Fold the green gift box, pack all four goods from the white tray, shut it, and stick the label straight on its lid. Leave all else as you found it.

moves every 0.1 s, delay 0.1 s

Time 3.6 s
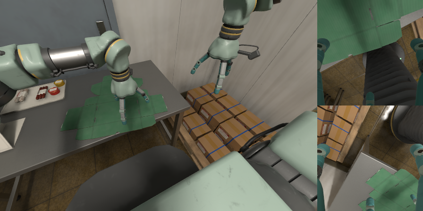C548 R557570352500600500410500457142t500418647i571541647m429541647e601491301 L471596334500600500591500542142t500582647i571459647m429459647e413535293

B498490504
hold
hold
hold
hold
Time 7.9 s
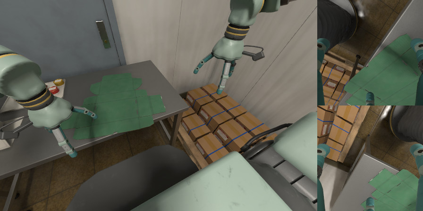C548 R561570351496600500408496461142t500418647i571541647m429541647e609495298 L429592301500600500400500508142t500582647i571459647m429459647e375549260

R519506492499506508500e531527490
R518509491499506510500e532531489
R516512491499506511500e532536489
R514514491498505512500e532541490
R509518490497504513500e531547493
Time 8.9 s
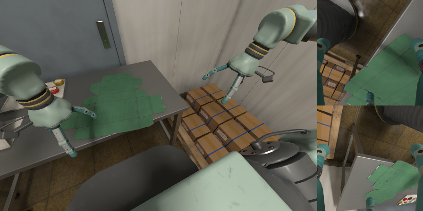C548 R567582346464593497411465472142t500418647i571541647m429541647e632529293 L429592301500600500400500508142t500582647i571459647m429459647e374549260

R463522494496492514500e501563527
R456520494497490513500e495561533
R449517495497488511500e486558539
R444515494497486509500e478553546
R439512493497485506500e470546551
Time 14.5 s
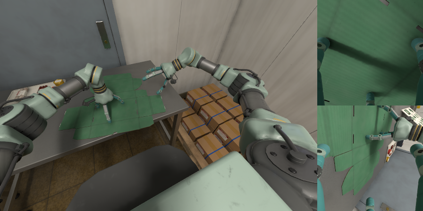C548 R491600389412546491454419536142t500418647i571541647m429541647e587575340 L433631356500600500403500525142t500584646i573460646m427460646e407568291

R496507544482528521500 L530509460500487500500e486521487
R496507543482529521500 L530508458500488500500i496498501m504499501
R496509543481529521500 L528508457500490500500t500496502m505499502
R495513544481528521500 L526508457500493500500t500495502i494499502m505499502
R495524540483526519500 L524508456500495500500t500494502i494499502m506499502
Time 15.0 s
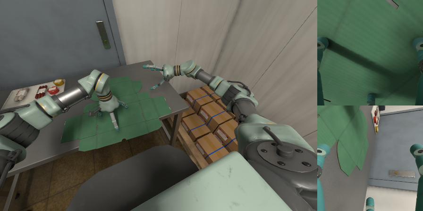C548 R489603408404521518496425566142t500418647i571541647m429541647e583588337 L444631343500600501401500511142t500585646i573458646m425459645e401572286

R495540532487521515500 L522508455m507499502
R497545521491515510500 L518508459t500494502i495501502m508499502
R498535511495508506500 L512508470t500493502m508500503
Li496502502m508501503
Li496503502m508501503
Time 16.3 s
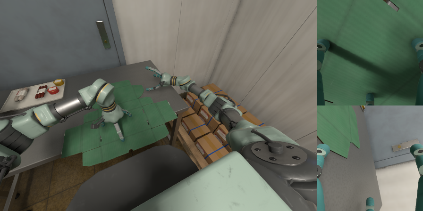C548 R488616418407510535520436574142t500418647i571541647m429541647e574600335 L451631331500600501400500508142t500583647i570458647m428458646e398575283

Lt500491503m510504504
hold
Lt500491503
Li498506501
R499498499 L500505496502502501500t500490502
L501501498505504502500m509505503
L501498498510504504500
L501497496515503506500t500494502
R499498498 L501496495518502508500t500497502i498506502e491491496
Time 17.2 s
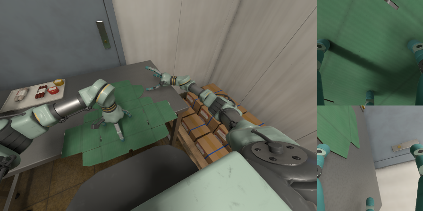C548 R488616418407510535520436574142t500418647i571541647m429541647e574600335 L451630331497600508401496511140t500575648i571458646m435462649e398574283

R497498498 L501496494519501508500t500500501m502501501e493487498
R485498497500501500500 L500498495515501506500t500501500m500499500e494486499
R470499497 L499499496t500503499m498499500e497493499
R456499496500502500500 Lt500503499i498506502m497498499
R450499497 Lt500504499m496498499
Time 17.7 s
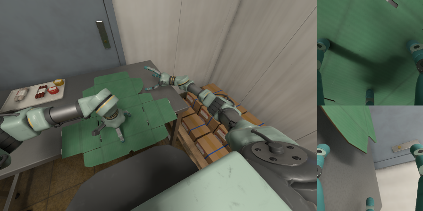C548 R482616418407510535521436574142t500418647i571541647m429541647e570600336 L452628330490596525401487510140t500577648i571459647m435461649e395570282

R448499497500503500500 Lt500504498m496498498
R449499497 L498502499500500500500t500504498m496498498
R462499498 L497504500494500498500e501499501
R477499500 L497506503487500495500t500503499e505499504
R490499502501500500500 L496508504482501493500m499500500
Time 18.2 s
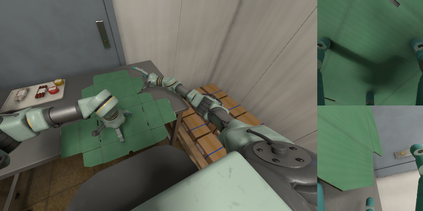C548 R464616417408510538523436573142t500418647i571541647m429541647e558601337 L452628330491597522401488510142t500581646i571461647m430459647e396569283

R496497503 L497511504481501492500i497503501
R498490504500498501500 L497512503485501493500
R500479504500497501500 L498513501490501496500
R501462500500495502500 Li497502502
R502446495501493502500 Li497502502
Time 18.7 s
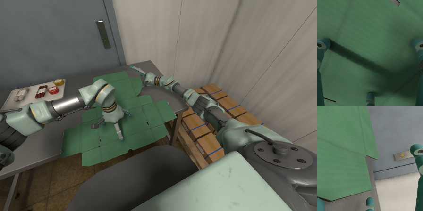C548 R463614419407509536522436573142t500418647i571541647m429541647e556598339 L451631332500600502401500512142t500583646i572460646m429460647e398570285

R503435487501489502500 L499510498499501500500t500499501
R504432480500486502500 Lm500499500
R506436469500483502500 Li497502502
R508442460500482503500 Lm500498499
R511452450500480502500 Lt500498500i496501501
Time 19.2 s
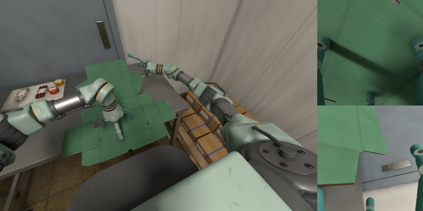C548 R464590412402505520512435575142t500417646i571541647m429541647e565587343 L451631332500600501401500512142t500583646i572460647m429460647e398570285

R513464442499479501500t500501501
R513487439499479500500 Lt500498501m500498500
R513511440499480500500t500501500 Lt500497501
R511531449499483500500 Li496501502
R509539459500486500500t500498499 Lt500497501
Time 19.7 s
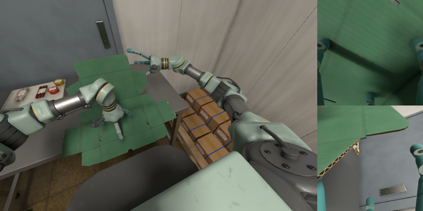C548 R470582390400504494493435576142t500421648i571541647m429541647e576586341 L451631332500600501401500512142t500583646i571459646m429459646e398570285

R507537469500490499500 Lt500497502
R505531475500492499500t500496499
R503521483t500496498
R501512493t500495498
R502504514500505500500t500492497 Lt500496501
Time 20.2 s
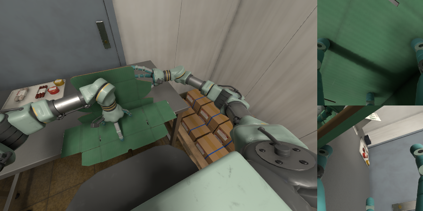C548 R472594379402504481483435574142t500424649i571541647m429541647e579591338 L451631332499600501401499512142t500583647i571459646m429459646e398569285

R504500535500513500500t500490496 Li495501502
R510499552500520500500t500491496e495504500
R518501560500524500500t500494497e498504499 Lt500496502m501499501
R530507558499522500500
R542511553500519500500t500499500
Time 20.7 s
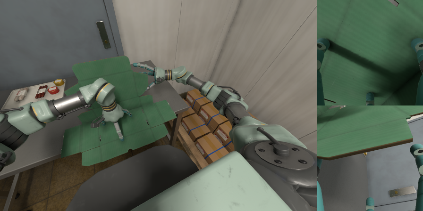C548 R476595394400504500498435576142t500414645i571541647m429541647e578593338 L451630332500600501401499512142t500582646i571459646m429459647e398569285

R553513543504513499500 Li495502502
R557515530511506499500t500502501
R546514509525495499500t500504502 Lm501499500
R530513487541484500500
R515512471553476499500t500503501
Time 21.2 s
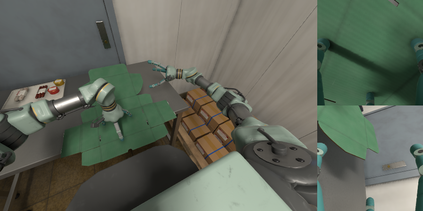C548 R495601408401503511505425566142t500416646i571541647m429541647e581593337 L451631332500600501401499512142t500583647i571459646m429459647e398569285

R508511462560472500500
R506510460562471500500 Lt500495502
R506510459563471500500
R505509458564471500500
R506509458564471499500
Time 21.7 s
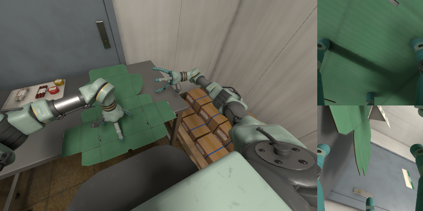C548 R499606393403508478494401491142t500418646i571541647m429541647e577590339 L451631332499600501401499512142t500582647i571459646m429459647e398569285

R505508457564470499500 Lm502499500
R506508458562471499500
R504507467548477499500
Lt500496501
R500501491512494500500
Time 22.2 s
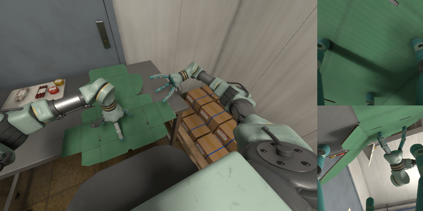C548 R501610377415535460511438423142t500418646i571541647m429541647e585586338 L451631332499600501401499512142t500582647i571459646m429459646e398569285

hold
Li495502503m502500501
hold
R495503497501499497500t500507500i494497500m506497500 Lt500495502
R483513492504498489500t500512500i490494500m510494500 Li494502502
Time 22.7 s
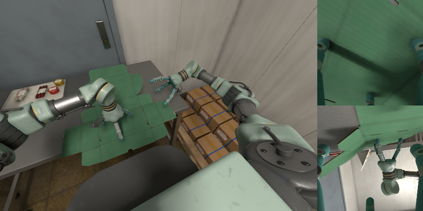C548 R501610376416537460513442419142t500419646i570541647m430541647e585586338 L451631332500600501401500512142t500582646i571459647m429459646e398569285

R469522488507497483500t500512500i490494500m510494500
R459525488507497482500t500509500i491495500m509495500
R461521489t500506500i491495500m509495500e473506508
R473509488501499497500t500504500i491495500m509495500e485511501
R486497481499498506500t500507500i491495499m509495499 Lm503500501
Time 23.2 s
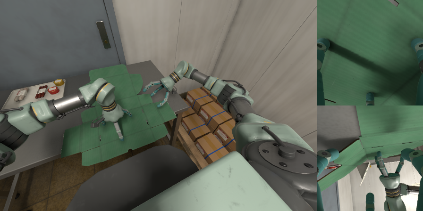C548 R491619373426554461505447415114t500431646i555532647m445532647e579586340 L451631332500600501401499512142t500583646i571459647m428460646e398569285

R494489471498492511500t500512501i491495500m509495500 Li495503502
R495485463500486510500t500517502i490494500m510494500
R490484459503478504500t500520503i491495500m509495500 Lt500494503m503497501
R484486461507472499500t500519502i496498500m504498500 Lt500493503
R478490468509464498500t500506502i499499500m501499500 Li492501503m504496501
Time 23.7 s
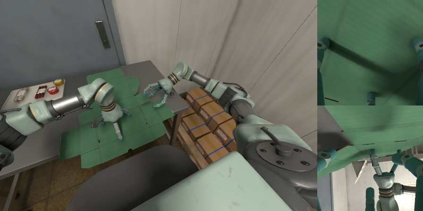C548 R489613363428552455519453414088t500437645i541524647m459524647e581586340 L450630332500600502401500511142t500584646i574460646m428461647e397570284

R472497474507460499500t500509502i490494498m510494498 Lm504496501
R467502486505465501500t500514500i481489496m519489496 Li490500503m504496501
R470503494504475501500t500516499 Lm505496501
R478504497t500516498i489494497m511494497
R492502501501496500500t500503500i513508503m487508503 Li490502504
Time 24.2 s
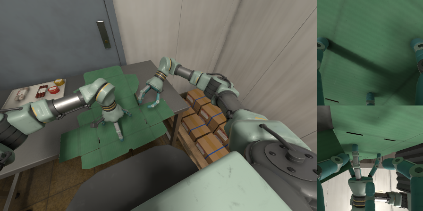C548 R481614356451557435551459425051t500455646i524514643m476514643e560579347 L451630332499600502401499511142t500582647i573458646m428459647e398569285

R511498505499505500500 Li489502504
R523497509497514500500t500496502 Lt500494502
R526500512494524500500t500496501 Li488502504
R527503517492530500500
R532505524490529502500 Li487502504m506497501
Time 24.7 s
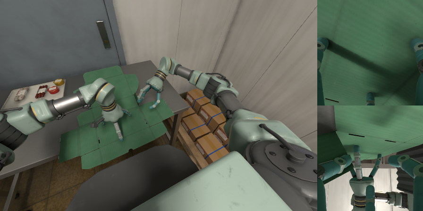C548 R485614359442556440541456420073t500455647i538522647m462522647e571583344 L450630332499600502401499511142t500582647i573459646m428459647e398569285

R534504528490524503500t500501500i501500500 Lt500494502
R526502522493515503500t500501500 Li487502504m506496501
R514501512 Li486502504
hold
hold
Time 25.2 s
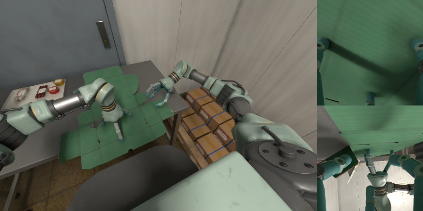C548 R494615367427548452521449417073t500455647i539522647m462523647e580586340 L450630332499600501401499511142t500583646i572459646m428459646e398569285

Li486503504
L502510499499501499500m507497501
Li486503505
R500500500 Lm507497502
Li485503505m507497502
hold
R500500500
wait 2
Li484503505
Lt500493502
L502500498m507498502
L501488499
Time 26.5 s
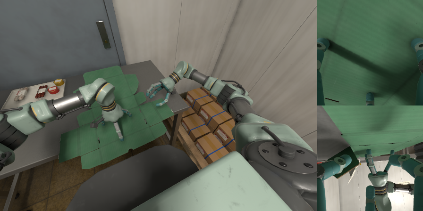C548 R494615367427548452521449417073t500455647i539522647m462523647e580586340 L450630332500600501401499511142t500583646i572459646m429459646e398569285

L494483501499498499500t500493503
L483483503500493500500m505500502
L481493502500492500500t500503499i503501499m497502499
L485506500t500505498i511498497m495502499
L493516499t500505498i512498496m495502498
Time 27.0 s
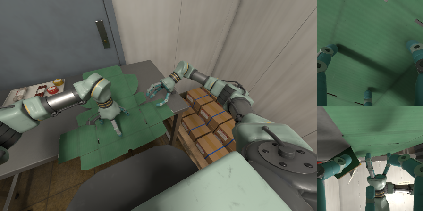C548 R494615367427548452521449417073t500455647i539522647m462523647e581585339 L447626332500600500400500506136t500578648i560462650m433458648e396567282

L498521500i509498497m497501499
L500517506500501500500
L500512514500503500500m499500500
L499512522500505500500m498500500
L499511526500506500500i499499500
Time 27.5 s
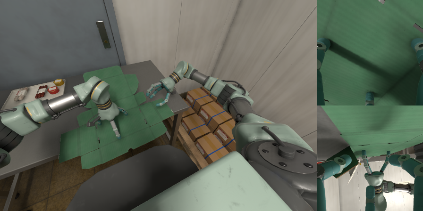C547 R494615367427548452521449417073t500455647i539522647m462523647e580586340 L446630335500600501400500506142t500584646i573459646m430458647e397569285

L501511515m498501500
L506511497499503500500t500497501i496500501
L510511480i496500502
L514511470t500496502i495500502m498501500
L513511470t500495503i497499502
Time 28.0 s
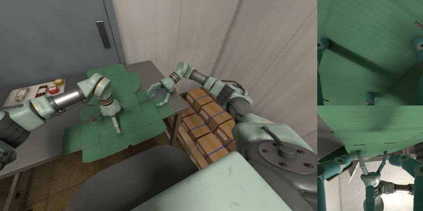C548 R494616367427548452521449417073t500455647i539522647m462523647e580586340 L447630338501600501401501510142t500585645i571459646m428460646e399568285

Lt500494503i498499501
Lt500493503m502498500
hold
Lt500493502m503498500
Lt500492502i500501500m504497501
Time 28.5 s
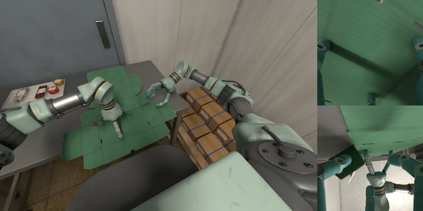C548 R494615367427548452521449417073t500455647i539522647m462523647e580586339 L449630332500600500401500510142t500584646i569458647m426460646e398569284

R503496494502500500500 Li501501500
R513488482509501498500 Lt500492503m505498502
R524479470516502496500 Lt500492503i501502501m505498502
R529477454523502495500 L502499493m506498502
R528480442527500497500 L502483493t500491503
R522487432528498499500 L500472493492500496500i501503500
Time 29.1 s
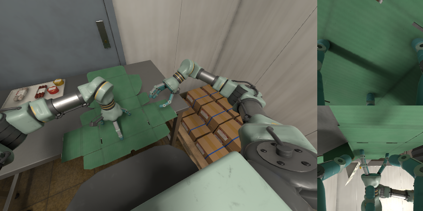C548 R501611358428558462518463409073t500455647i539522647m462523647e598581332 L450630332500600500401500510142t500582646i571458647m428458646e398568284

R516493427528495501500 L498467494477499490500t500495502i500502500m504500501
R511499426527494502500 L497471493463499483500t500504499i500500499m499502500
R504505432522494502500 L499477492457498480500t500506498m497502499
R498509438518495502500 L499481492457498479500t500506498
R490514441513493502500 L500487494463498481500
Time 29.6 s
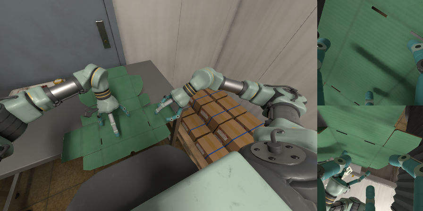C548 R507610333429568482523498403073t500455647i539522647m462523647e615575320 L449620328516592464402519505142t500580647i571460647m430459647e405561290

R480521440508488502500 L500502496475498486500
R471528443504486501500 L500516498486499492500
R466534454 L500525498
R467536468500497500500 L499524498
R469538481500505500500 L499515498
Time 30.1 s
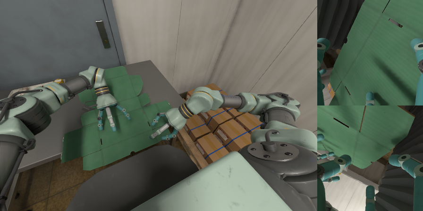C548 R498620312430568479535508407073t500455647i539522647m462523647e608588322 L450623327529574440406534496142t500582647i571460646m429459647e415564295

R474534492500510500500
R477524507500510500500 Lm498502500
R482507517500509497500
R485486518498510489500 Lm497503500
R487470516496514480500 Lm496504499
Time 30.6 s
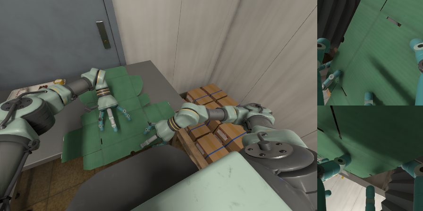C548 R489630312429569486526507404073t500455647i539522647m462523647e598598324 L449623328529575441405532495142t500581647i571460646m432456647e415564296

R485463517494518473500 Lt500502499
R482463523494521471500i498498500 Lm495505499
R482467530494522473500i496496500 Lm495505499
R482471535495522477500i493494500 Lm496506500
R483477539495522481500i491493500
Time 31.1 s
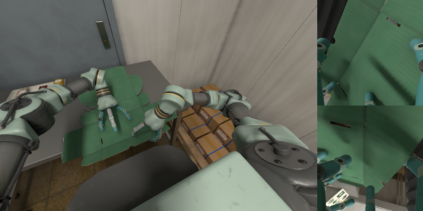C548 R484619321453588494501494400079t500455647i546527646m462523647e573587342 L449623328529575441405532494142t500581647i571460646m430457646e415564296

R485484541493522485500i489493500 L500510496m495506500
R488492540490520489500i488492500 Lt500503499
R491497535489517494500i486491499 L500511495502502500500m495507500
R494500524492511497500i486491499 L501514492510502504500m495507500
Ri486492498 L502516489518502509500
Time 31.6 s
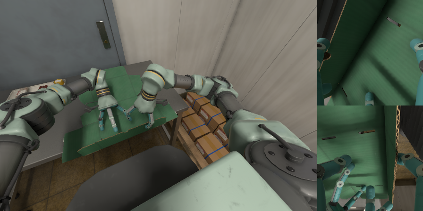C548 R480615335468595494473485405076t500455647i543524647m462523647e564581346 L450623328529576442405532495142t500581646i571460646m430458646e413564295

Ri487492498 L502518487525502512500m495507500e459516474
R501499502499503500500 L503520487529502514500
R510501503496514499500 L503521487531501515500t500504499m496508500
R522504504491527498500 L503520488530501514500
R531507505488538497500i493495498 L502517491521500510500
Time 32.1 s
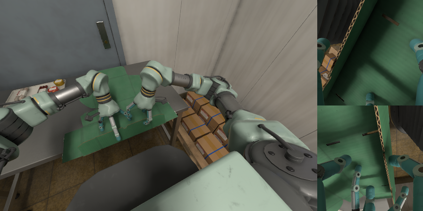C547 R480616337469595493464481409070t500455647i535521646m462523647e566583346 L451627325512596474401514505142t500581647i571460646m425460646e398568286

R537508505486543496500 Lt500503499m501506501
R539508505486544496500i498497499 Lm503506502
R542507506486542496500i500498500 Lm505505503
R547505510490531497500i503500501 Lt500499501i499500501m506503503
R548503515494518498500i506504501 Lt500498501m508503503
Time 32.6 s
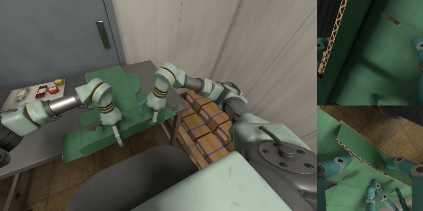C548 R495619339469595493421470447068t500455647i532518645m462523647e580588339 L452629323505599489400506507142t500585645i572459646m421464645e396569283

R532500525498508498500i506505501 Li498500502m509502504
R509499533500502498500 Lt500497501i497501502m510501504
R483498534501501497500i503502500 Lt500496502i496501502m511501505
R466498528501500496500 Li496502502m512501505
R456498516499500495500 Lt500495502i496502502m513501505
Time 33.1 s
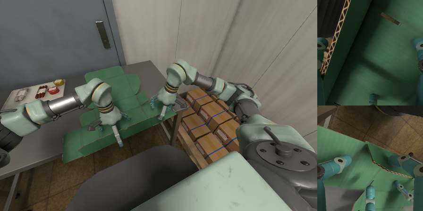C548 R502620350471595493414471457074t500455647i540521646m462523647e582585339 L451629324505599489400506507142t500584646i572458646m423463645e395569283

R453499503498500494500 Lm513501504
R452500489497500494500i495507501 Lm515499504
R456500477498501494500i491513502 L502507496t500494502i499501500m516497504
R464500469498501495500i489516502 Li501500499m514495503
R474500469499502496500i487518502 Lt500493502i502499499m513494503
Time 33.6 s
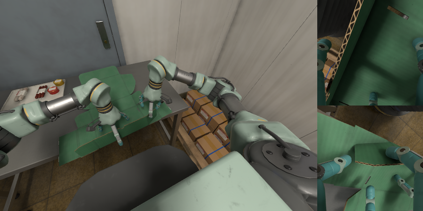C548 R487620348479597489413477457076t500455647i548510645m462523647e564583345 L451629324506599491400506505142t500584646i569460648m427466647e395569282

R484500476i486519501 Lt500493502i502499499m512493503
R492499488i487518500 Lt500493502m511492502
R508498512501501502500i490509499 Lm511491501
R523498532502501505500 Lm510492501
R542497537504501508500i492503499 Lt500493502
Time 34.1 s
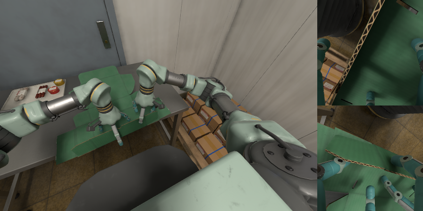C548 R484620343481598489412478458077t500455647i540530647m462523647e563583345 L451629324505599491400506506142t500583646i571459647m432457647e396569283

R557497533506501509500i490500499 Lm508497502
R568498527i490496499 Lt500493503m508498502
R568498525504500504500i491495499 Lm508499502
R551498518i494494499 Lm507501502
R529499510i497495499
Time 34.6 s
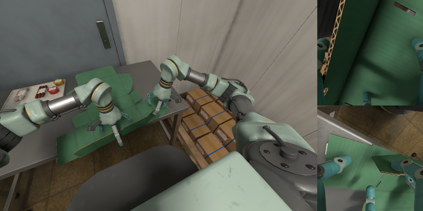C548 R505619356473596494414473457072t500455647i531530646m462523647e587582338 L451629324505599490400505506142t500583646i571459647m433452646e396569283

Ri506494501 Lm505503503
Ri509495501 Lt500492503
R500499499 Lm504504503
Lm504505502
R504490501 Lm504506502
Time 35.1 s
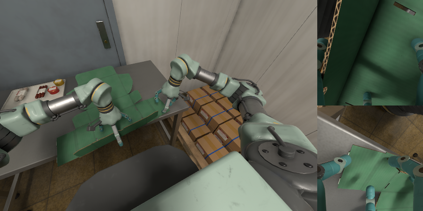C548 R510619358472596495414473457073t500455647i538522647m462523647e590581337 L451629324505599490400505507142t500583646i571459647m432453647e396569283

R511474504 Lm503506502
R516460504501498501500 L502507496497501499500t500491503m503507502
R516453500503493502500 L504508495497503499500m503507502
R510459491506486504500 L507508494497505499500t500490503m502508502
R501471482509479505500 L509508493497507499500m502509502
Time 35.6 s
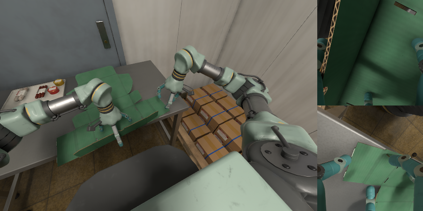C548 R514608359471596495416472453073t500455647i538522646m462523647e593574338 L452629323505599490401506509142t500584646i571459647m430457646e396569283

R494484475511474507500 L510508493497508499500t500489503
R490491471512471507500 L511508493496508499500
R488494470512471508500 L511509493496508499500t500489504m506503502
R487494469512471508500 L512509493496509499500m507500502
R488494469512471508500 L511508493496508499500t500489504m508498503
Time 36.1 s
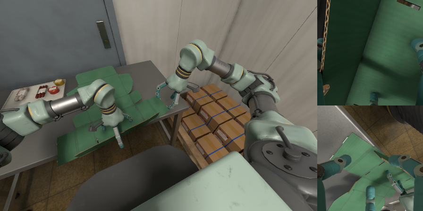C548 R512602350464593498440475424073t500455647i538522646m462523647e597573336 L455629322504599491402505517142t500583646i571459647m424468646e398568285

R488494469512471507500 L508505494m509496503
R488494470512470507500 L511499484m511495504
R487494470513470508500 L518490465i499501500m511495503
R486492471513470508500 L520474456496503498500t500490503m511495503
R485489473513471508500 L514453465m509494502
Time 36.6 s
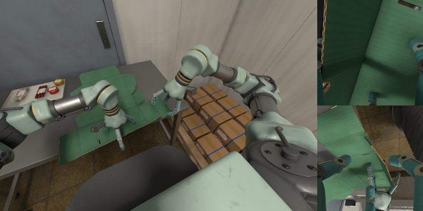C548 R507600338455589497478486403073t500455647i538522646m462523647e598574334 L459628316503599488403506522141t500575649i570459647m431462648e398568284

R487488479510476506500 L501445489492499497500t500505499i501499500m499497500
R490491487506484504500 L487455512482496494500t500509497m495499498
R495495495 L477471529472493490500t500508497m494501498
L474485534470493488500t500505498
L475492532473493488500
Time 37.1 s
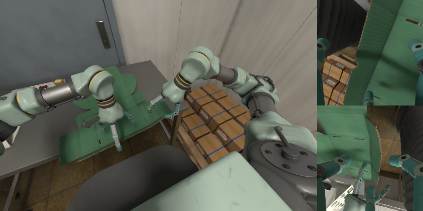C548 R503597332450587494504496400073t500455647i538522646m462523647e596574336 L458612315510595469403516516142t500581647i571459647m431459647e400558287

L478496528476494490500
L479498525478494491500
L481499523480494492500
L487498516
L493498509493497497500
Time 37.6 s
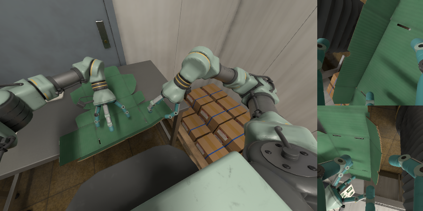C548 R503597332450587494504496400073t500455647i538522646m462523647e596574335 L450611325526577442405532500142t500582646i571459647m430459647e412555294

L497498502
hold
hold
hold
hold
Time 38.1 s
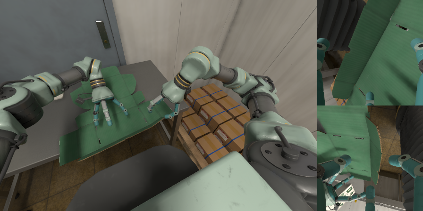C548 R503597332450587494504496400073t500455647i538522646m462523647e596574335 L448611327528574439406533497142t500582646i571459647m430459647e413555295

hold
hold
L500498496
R499498498
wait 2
R500499498
R500499498
